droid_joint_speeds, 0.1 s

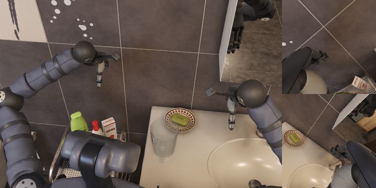R joints 149 77 -98 115 101 -101 39, 387 -350 407, 0 0 -100, 100 0 0, 96, tips 15 -12 123, 21 106 124, 4 106 125, -13 107 122, -28 104 102. L joints 107 33 -73 94 74 -97 58, 572 125 353, 0 0 -100, -100 0 0, 96, tips 15 12 123, 21 -106 124, 4 -106 125, -13 -107 122, -28 -104 102. Torso joints 664. Camera -323 -178 1193, 69 12 -72, 14 -99 -2

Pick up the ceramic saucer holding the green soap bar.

[-0.01, 0.00, 0.00, 0.00, 0.00, 0.00, 0.00, 0.00, 0.000, 0.000, 0.000, 0.000, 0.000, 0.000, 0.000, 0.000, 0.000, 0.000, 0.000, 0.000, 0.000, 0.000, 0.000, 0.00, -0.01, 0.00, -0.01, 0.00, 0.00, 0.00, 0.00, 0.000, -0.010, 0.000, 0.000, 0.010, 0.000, 0.000, 0.010, 0.000, 0.000, 0.010, 0.000, 0.000, 0.000, 0.000, 0.000]
